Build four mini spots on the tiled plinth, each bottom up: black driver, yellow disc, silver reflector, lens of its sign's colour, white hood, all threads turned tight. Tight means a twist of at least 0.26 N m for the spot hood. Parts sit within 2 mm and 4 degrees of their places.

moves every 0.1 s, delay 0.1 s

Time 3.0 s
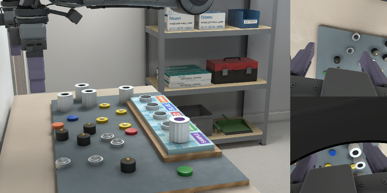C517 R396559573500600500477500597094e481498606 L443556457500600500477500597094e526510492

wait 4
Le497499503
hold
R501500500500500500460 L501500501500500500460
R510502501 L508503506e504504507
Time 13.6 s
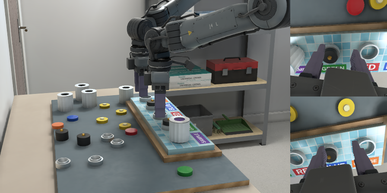C517 R494597580500600500477500597053e559507633 L509598532500600500504500600053e570516467

R456511528 L464510522500517500500
R456512528 L463511523500518500500
R456515527 L463512523500518500500
R458517525 L466513521500517500500
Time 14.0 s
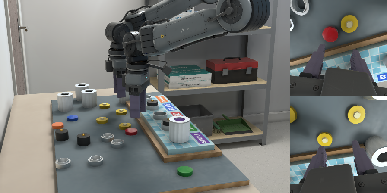C517 R475602592500600500477500597053e556512620 L493603542500600500531500595053e555520479

R468517520 L477515514500517500500
R480516513 L489517508501516500500
R492512506 L497513502501510500500
R497507501 L499506500500503500500
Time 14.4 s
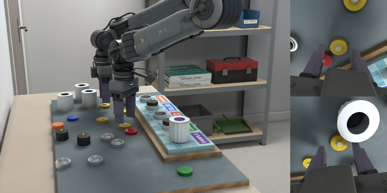C517 R463609600500600500477500597053e544517616 L484610547500600500553500585053e542519487

L500502500
hold
hold
hold
R501505500 L500505500
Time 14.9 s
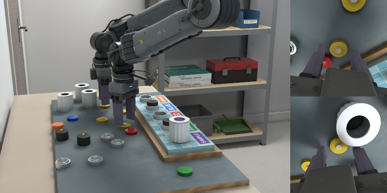C517 R463611600500600500477500597053e542517616 L484611547500600500553500584053e540519488

R501510501 L500510500
R500511501 L500510500
R500508500500500500476 L500507500500500500476
R500505500 L500505500e495499499
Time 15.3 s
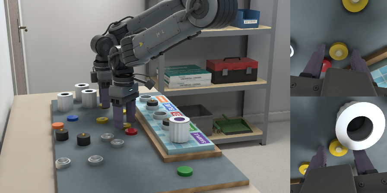C517 R463614600500600500477500597053e541517616 L484614547500600500553500585053e539518489

R500502500
R500501500
hold
hold
